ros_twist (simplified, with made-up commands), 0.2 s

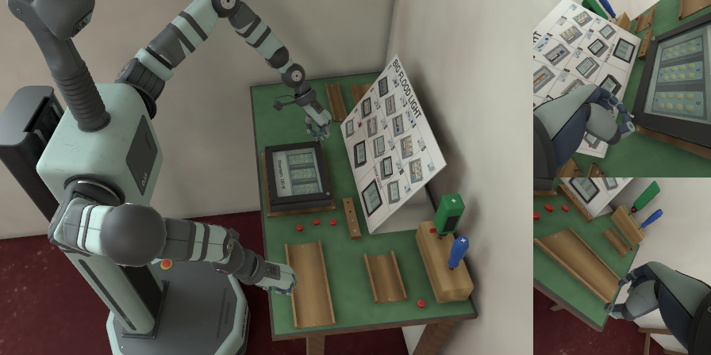R 445 -200 891, 0 1 -100, 99 12 0, 23, tips 12 14 104, 13 64 105, 5 37 62, -9 34 55. L 517 315 853, -4 -9 -100, -87 49 -1, 0, tips 15 -30 91, 16 -47 92, 6 -38 54, -9 -36 48. Base. Camera 536 -674 1869, -12 63 -77, 99 9 -8

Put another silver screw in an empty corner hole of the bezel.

right_twist: {linear: {x: 0.000, y: 0.000, z: 0.000}, angular: {x: 0.00, y: 0.00, z: 0.00}}
right_gripper: {position: 0.024}
right_thumb: {thumb_x: 0.000, thumb_y: 0.000, thumb_z: 0.000}
right_index: {index_x: 0.000, index_y: 0.000, index_z: 0.000}
right_middle: {middle_x: 0.000, middle_y: 0.000, middle_z: 0.000}
right_ring: {ring_x: 0.000, ring_y: 0.000, ring_z: 0.000}
left_twist: {linear: {x: 0.000, y: 0.001, z: -0.012}, angular: {x: 0.00, y: 0.00, z: 0.00}}
left_gripper: {position: 0.000}
left_thumb: {thumb_x: 0.000, thumb_y: 0.000, thumb_z: 0.000}
left_index: {index_x: 0.000, index_y: 0.000, index_z: 0.000}
left_middle: {middle_x: 0.000, middle_y: 0.000, middle_z: 0.000}
left_ring: {ring_x: 0.000, ring_y: 0.000, ring_z: 0.000}
cmd_vel: {linear: {x: 0.000, y: 0.000}, angular: {z: 0.00}}
